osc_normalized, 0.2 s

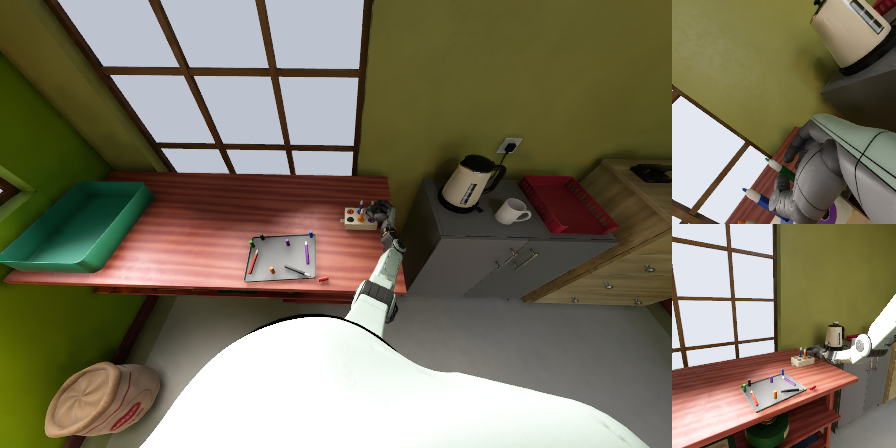R 730 -396 885, 90 42 -10, 42 -91 -7, 10, tips 22 35 129, 23 77 130, 8 53 89, -14 48 80. Camera 102 -23 1650, 59 -19 -79, -30 -95 0

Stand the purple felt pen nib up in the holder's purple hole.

[-0.061, -0.026, 0.030, 0.004, 0.013, 0.014, 0.81, 0.000, 0.000, 0.000, 0.000, 0.000, 0.000, 0.000, 0.000, 0.000, 0.000, 0.000, 0.000]
